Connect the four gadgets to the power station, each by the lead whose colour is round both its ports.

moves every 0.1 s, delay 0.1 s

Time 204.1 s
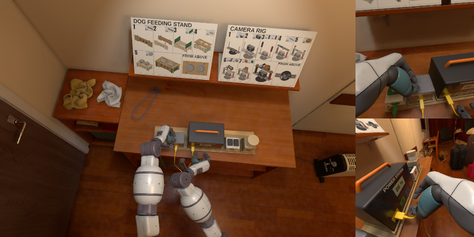C568 R531846331505571571600500493012t521535653i523582655m508554593e555857208 L488826354545589502508498400001t523457654i524426655m508446592e466776214

hold
Lt494503500
hold
Lt493503500i499498500
Lt493503500
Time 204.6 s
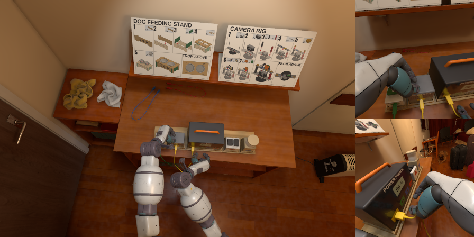C568 R531846331505571571600500493012t521535653i523582655m508554593e555857208 L488826354545589502509498400001t522458653i524426655m508446592e466776214

hold
Lt493504500
hold
Li499498499
hold
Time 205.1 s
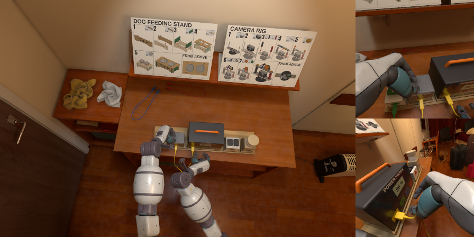C568 R531846331505571571600500493012t521535653i523582655m508554593e555857208 L488826354545589502509498400002t522458653i524426655m508446592e466776214

Lt493504501
Lt498497499i501505499
Lt501486495i503516495m500500497
Lt502475490i505526490m500500496
Lt502474489i504524489m500500496
